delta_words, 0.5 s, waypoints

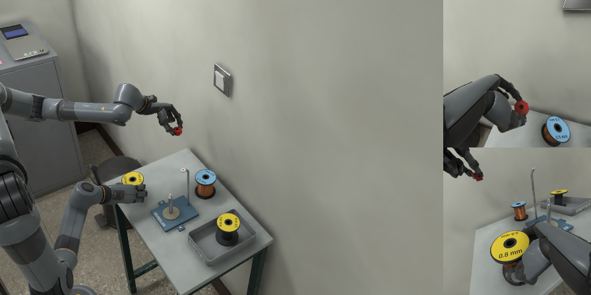R -266 1143 1034, 11 65 75, 99 -1 -14, 50, tips 16 13 124, 27 79 125, 6 80 125, -15 72 121. L -119 954 1154, 50 81 -29, -38 -10 -92, 14, tips 17 -26 123, 25 -68 125, 6 -45 63, -14 -43 56. Camera 1184, 3 67 74, 100 -5 0

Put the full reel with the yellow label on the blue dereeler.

R right 26 up 59 near 22 tipaway 0 close 15t505526495i499486498m500489498r500498499 L right 0 tipaway 0 close 14t502491498i499510498m500500500r500500500
